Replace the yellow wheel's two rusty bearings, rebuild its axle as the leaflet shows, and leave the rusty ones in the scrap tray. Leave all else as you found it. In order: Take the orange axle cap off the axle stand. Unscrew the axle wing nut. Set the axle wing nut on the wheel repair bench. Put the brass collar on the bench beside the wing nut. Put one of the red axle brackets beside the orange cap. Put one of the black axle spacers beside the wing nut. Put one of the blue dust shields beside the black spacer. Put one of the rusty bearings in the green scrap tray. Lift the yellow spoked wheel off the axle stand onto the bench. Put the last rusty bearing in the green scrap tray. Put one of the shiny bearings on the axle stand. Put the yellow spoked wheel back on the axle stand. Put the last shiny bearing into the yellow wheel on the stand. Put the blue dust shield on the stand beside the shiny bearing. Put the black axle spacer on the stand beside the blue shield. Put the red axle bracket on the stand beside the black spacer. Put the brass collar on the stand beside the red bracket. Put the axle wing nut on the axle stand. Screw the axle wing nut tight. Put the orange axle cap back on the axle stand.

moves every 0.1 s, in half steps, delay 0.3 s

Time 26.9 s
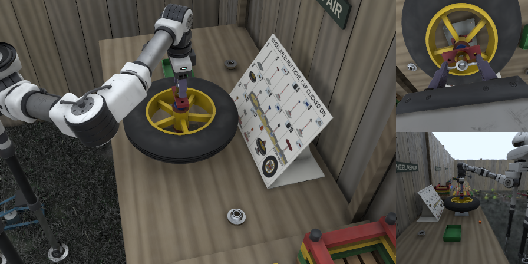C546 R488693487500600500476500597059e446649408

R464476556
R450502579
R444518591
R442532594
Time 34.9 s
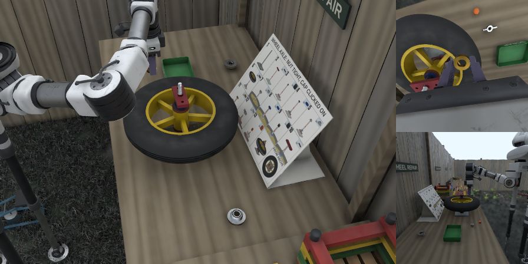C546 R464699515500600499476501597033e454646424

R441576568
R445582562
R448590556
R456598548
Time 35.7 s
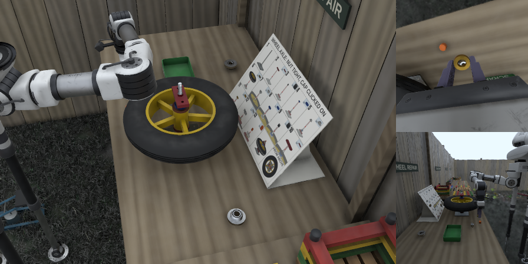C546 R439735542500600500476500597033e464661457

R500546500500500500521
R500522500
hold
hold
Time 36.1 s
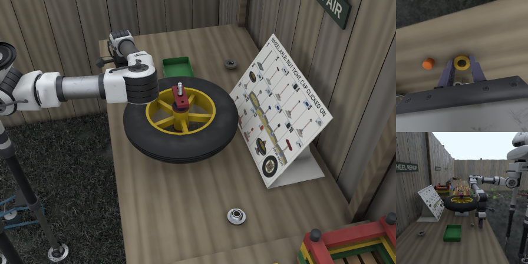C546 R438751544500600500476500597033e465669461

hold
hold
hold
hold
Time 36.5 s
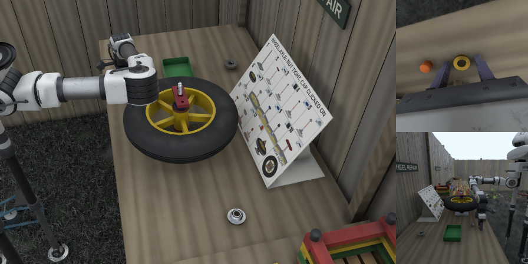C546 R438752544500600500476500597054e465670462

R500484500
R502464499
R503434497
R506410493
R514398483
R526400471500500500540
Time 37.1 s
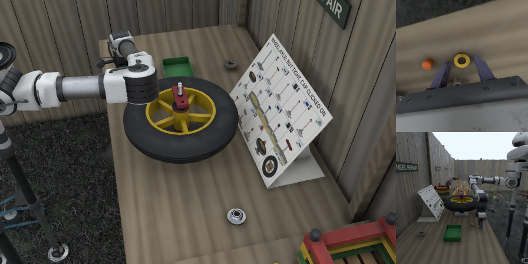C546 R438747544500600500476500597054e465666460

R536406458500500500540
R543412450500500500540
R550420445500500500540
R554426440500500500540
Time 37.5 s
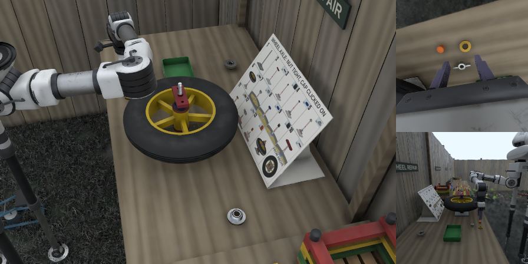C546 R441729541500600500476500597054e464657454

R558432434498500501540
R561436431498500501528
R563442430
R564446427
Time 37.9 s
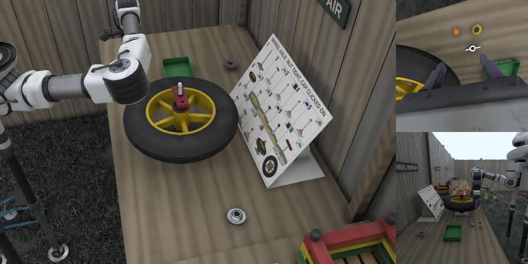C546 R452710528500600500476500597090e459648436

R565450425
R567452424
R567456424
R567462424
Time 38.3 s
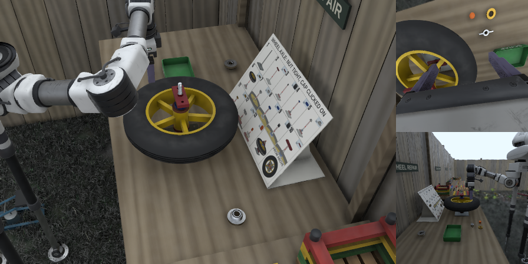C546 R464699515500600500476500597110e454646425

R568468423
R566478427
R548504446
R527532468
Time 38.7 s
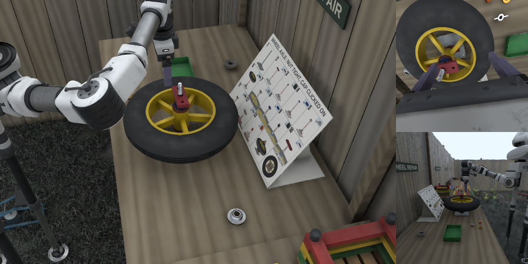C546 R480688497500600500476500597110e448645413

R512560488
R504574498
R500564500
R500542500
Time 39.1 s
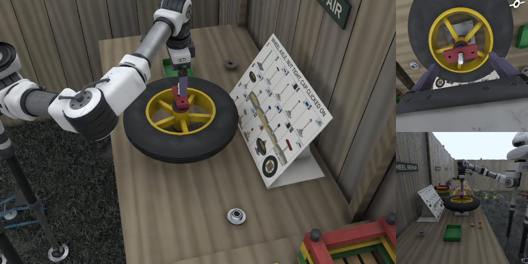C546 R488689487500600500476500597110e446648409

R500520500
hold
hold
R500500500500500500460
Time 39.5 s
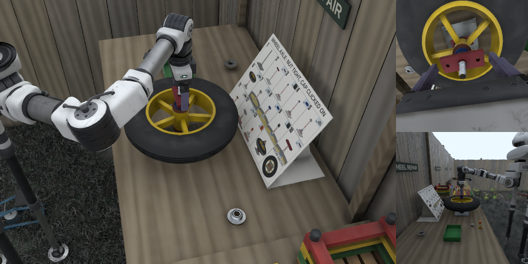C546 R488703487500600500476500597110e447654407

R500500500500500500460
R500500500500500500460
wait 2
R500500500500500500460
R500500500500500500490
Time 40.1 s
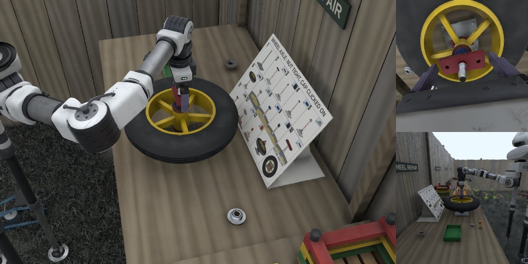C546 R488703487500600500476500597105e447654407

R500500500500500500490
R500500500500500500490
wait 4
R500490500
R500478500
R500454500
R500436500
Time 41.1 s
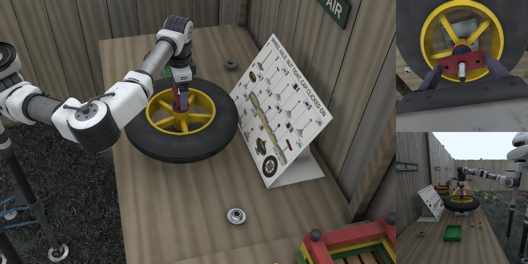C546 R488703487500600500476500597090e447654407

R500424500
R495426502
R467438515
R436456529
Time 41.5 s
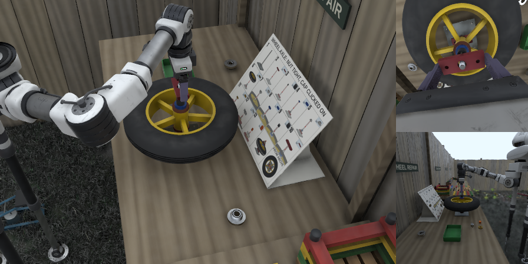C546 R489691487500600500476500597090e446648409

R411476540
R401494547
R397514549
R397528549
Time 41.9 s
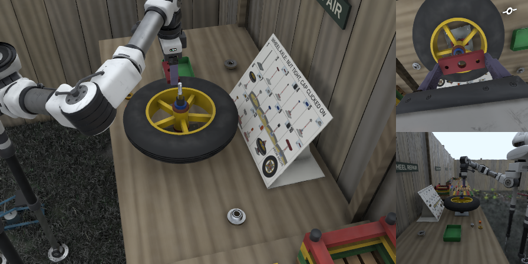C546 R477681492500600500476500597090e445642410

R402546546
R410562543e514500520
R421578538
R430588534
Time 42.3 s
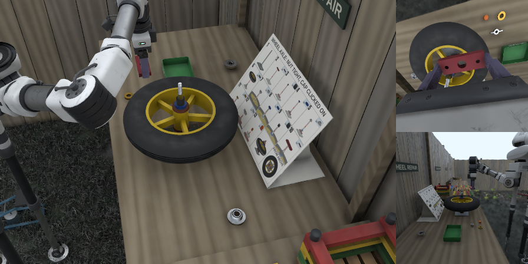C546 R458685501500600499476501597090e445641412

R442598528
R452604524
R463608519
R472612515
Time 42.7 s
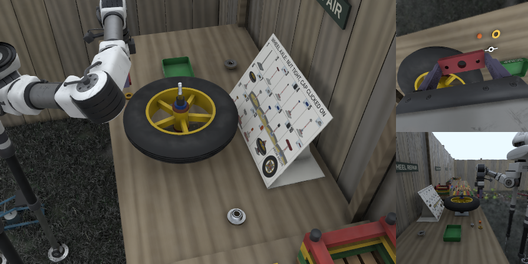C546 R441705509500600499476501597090e451644419

R480614509
R485614507
R491608504
R496596502
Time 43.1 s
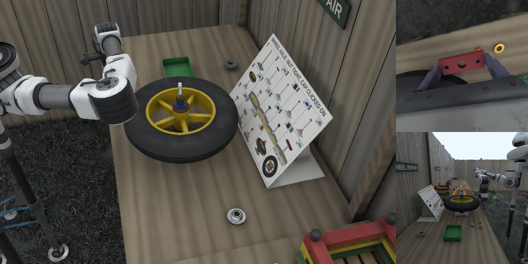C546 R435726512500600499476500597090e455650425

R499570498
R499546498499500498520
R500522500
hold
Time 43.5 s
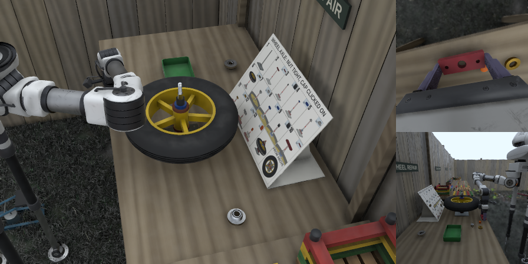C546 R433748513499600500476500597090e460662430

hold
hold
hold
hold
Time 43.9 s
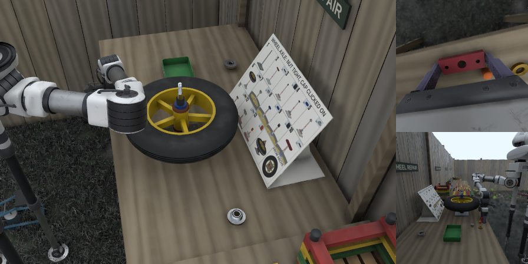C546 R433752512500600500476500597110e460665431

hold
R500484500
R500462500
R499430498
R501406497503500501500
R505392498
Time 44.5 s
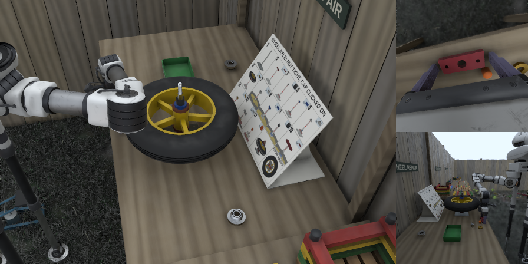C546 R433750512500600499476501597110e460663431

R509388496500500500460
R516386493498500501460
R524388489498500501460
R532392483500500500460
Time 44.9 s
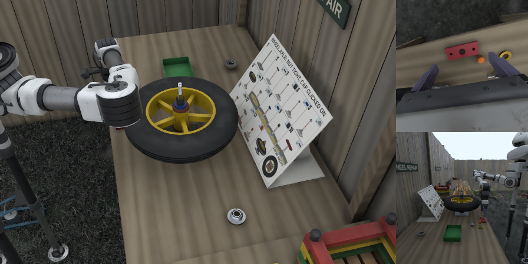C546 R434733512500600501476499597110e457654427

R539396480501500502460
R550402475501500502468
R562408472
R572420465
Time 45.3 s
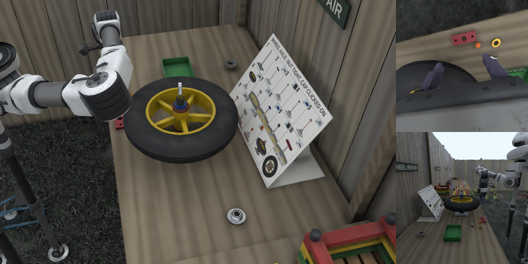C546 R438710510501600500476500597079e452643421

R581432461
R592450456
R598464454
R601480452
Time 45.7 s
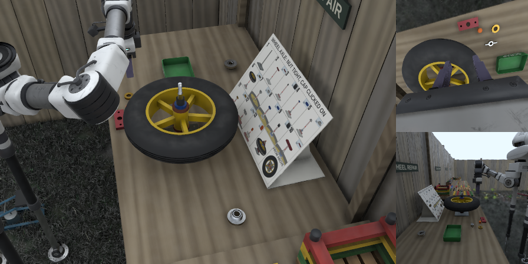C546 R451691504500600501476499597047e446640414

R601494452
R598512454
R588530461
R557556475
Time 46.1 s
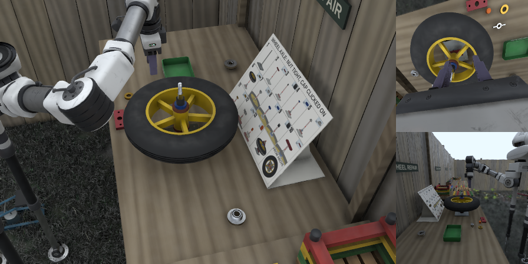C546 R473682494499600501476499597047e445642410

R524580489
R506592499
R503590501499500498500
R500568500
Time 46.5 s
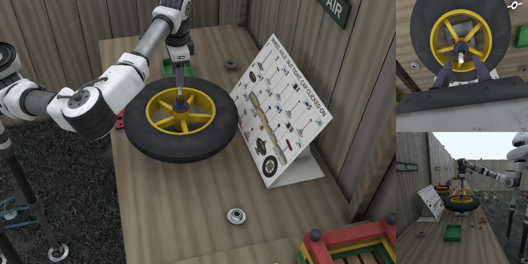C546 R488688487499600501476499597047e446647409

R500544500
R500520500
hold
hold
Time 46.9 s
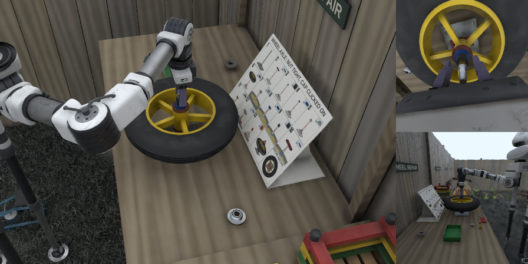C546 R488706487500600500476500597047e447656407

R500500500500500500460
R500500500500500500460
R500500500500500500460
hold
R500500500500500500469
hold
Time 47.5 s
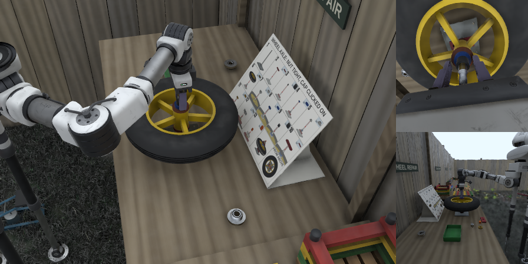C546 R488708487500600500476500597046e447657407

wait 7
R499486498
R499470498
R499442498
R500418500
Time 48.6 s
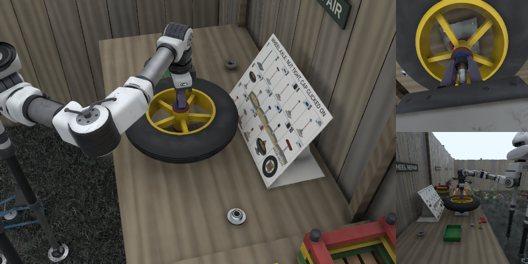C546 R488708487500600501476500597025e447657407

R499404498
R497408503
R489434520
R479468542
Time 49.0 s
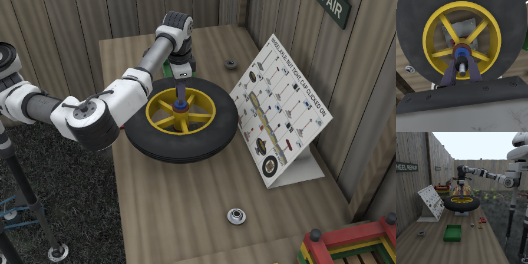C546 R488697487500600500476500597025e446651408

R469506567
R463536583
R459554589
R460562586
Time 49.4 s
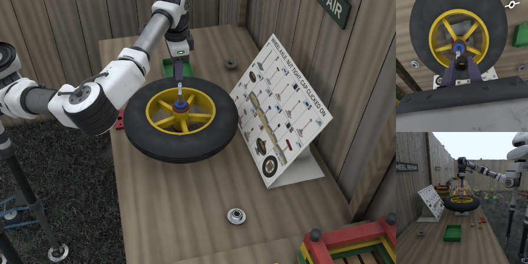C546 R486683491500600500476500597025e447644412

R461564583
R460566582
R462568581
R461570579
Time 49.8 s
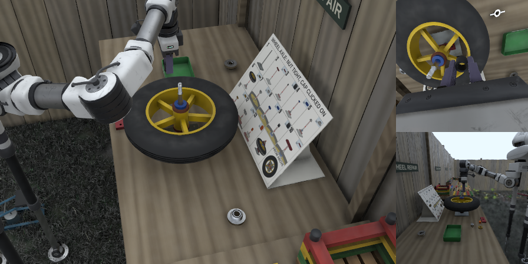C546 R477695511500600500476500597025e455647425

R461570579
R461570579
R463570578
R464572576
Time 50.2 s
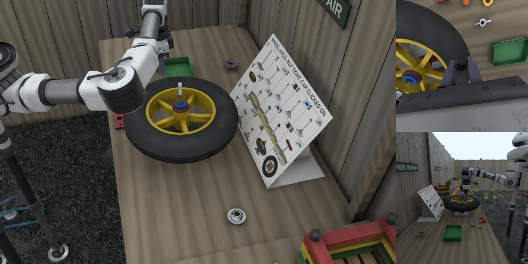C546 R470707525500600500476500597025e459651436

R464574576
R464574576
R465576573500500500500
R466578570
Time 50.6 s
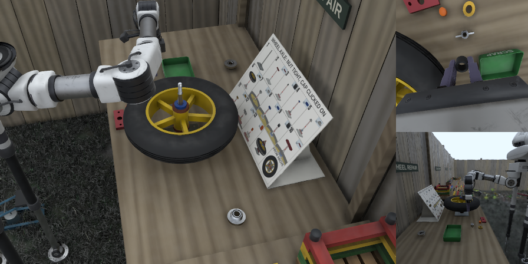C546 R462722542500600500476500597025e464658452

R472576559
R478572545
R488556523
R495538509502500499521
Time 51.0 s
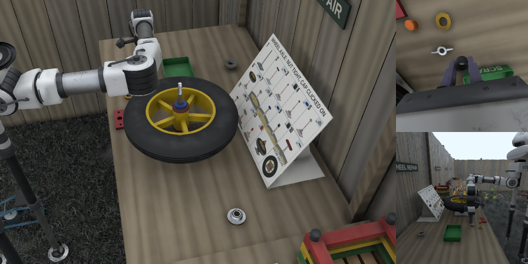C546 R454741559500600500476500597025e464668472

R500520500
hold
R500500500
hold
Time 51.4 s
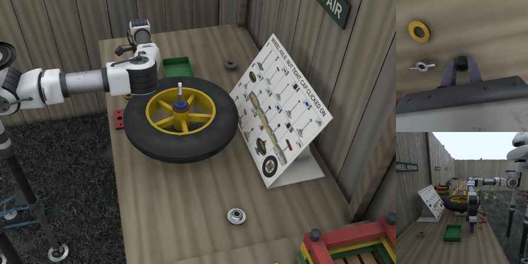C546 R452751563500600500476500597025e463673476

hold
hold
hold
R500484500
R501464497
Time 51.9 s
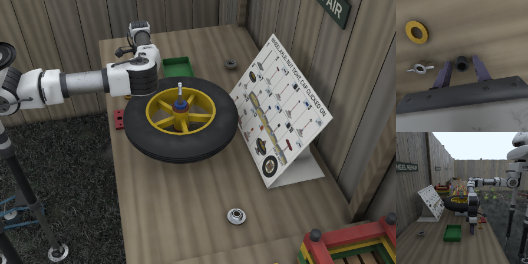C546 R452751563500600500476500597046e463673476

R506434489
R512414477
R521408460
R527414444
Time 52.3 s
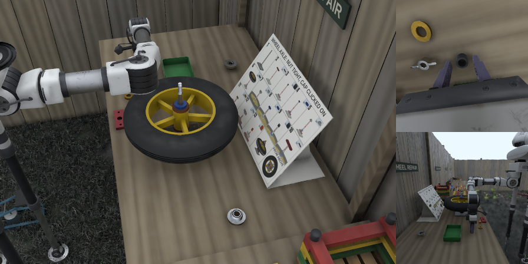C546 R452746563500600500476500597046e463671475

R533418432
R535422427498500501512
R536426424
R536428424
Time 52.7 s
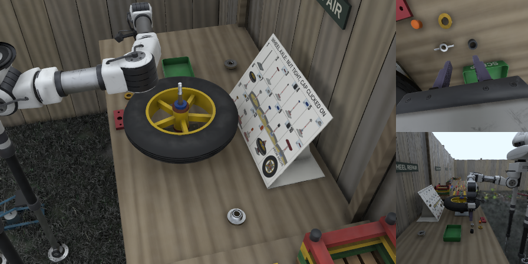C546 R457726552500600501476500597046e464659461

R537430422
R539432421
R540434418
R540436418
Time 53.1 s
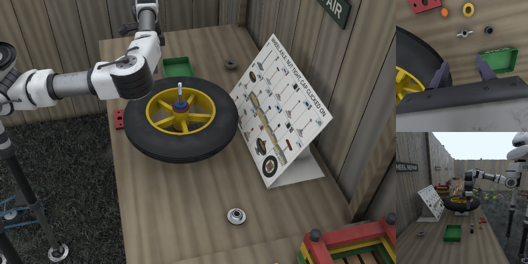C546 R465710536500600500476500597058e462652445

R539438417
R541440416
R542444413
R543448410
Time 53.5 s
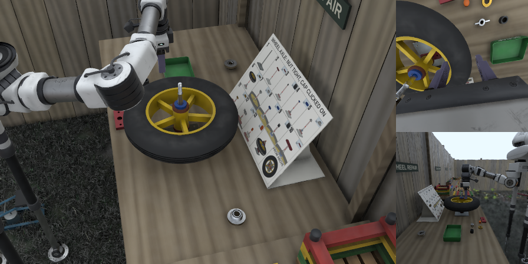C546 R473697518500600500476500597058e456647430

R545454410
R545466410
R537492422
R528524441
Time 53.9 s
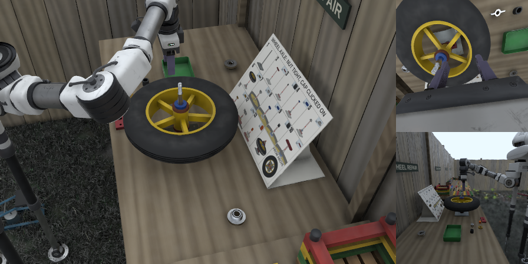C546 R481687502500600500476500597058e451644420

R516564467
R508592488
R502598499
R501590502
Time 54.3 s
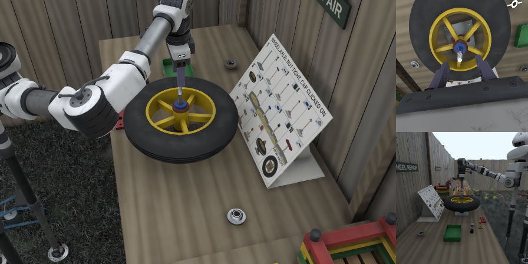C546 R488690487500600500476500597058e446648409

R500566500
R500542500
R500520500
hold
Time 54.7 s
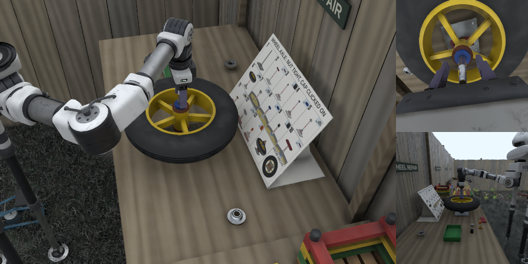C546 R488708487500600500476500597058e447657407

hold
R500500500500500500460
R500500500500500500460
R500500500500500500460
hold
R500500500500500500460
